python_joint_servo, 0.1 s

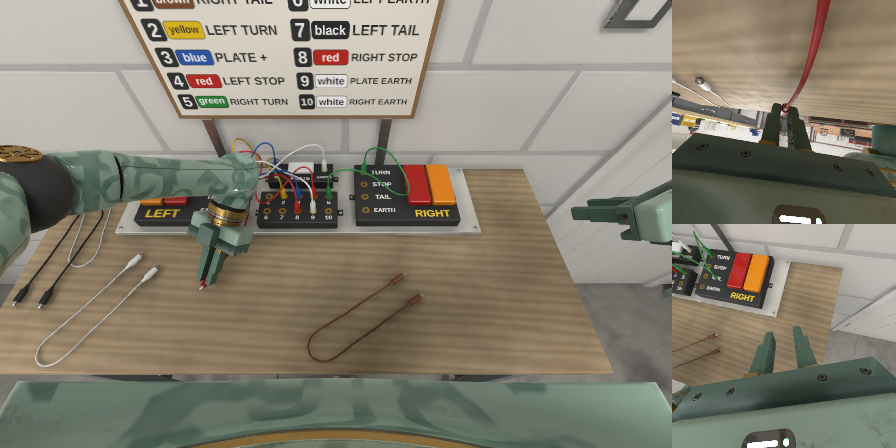R joints 29 103 -52 126 85 -28 17, 388 -404 211, 56 25 -79, 42 -91 1, 26. L joints 73 24 -113 68 144 -125 63, 346 257 39, -67 35 -65, -46 -89 0, 11. Torso joints 431. Base. Head 0 57. Camera 108 0 604, 54 0 -84, 0 -100 0
right.servo_j([0.509, 1.805, -0.916, 2.199, 1.477, -0.497, 0.290])
right.gripper.move(0.026)
left.servo_j([1.271, 0.419, -1.977, 1.182, 2.508, -2.186, 1.091])
left.gripper.move(0.011)
torso.move(0.431)
base.move(0.000, 0.000, 0.000)
head.move(0.002, 1.000)

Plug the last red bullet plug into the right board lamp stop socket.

right.servo_j([0.508, 1.804, -0.916, 2.199, 1.476, -0.498, 0.290])
left.servo_j([1.402, 0.524, -1.976, 1.417, 2.529, -2.155, 1.195])
left.gripper.move(0.000)
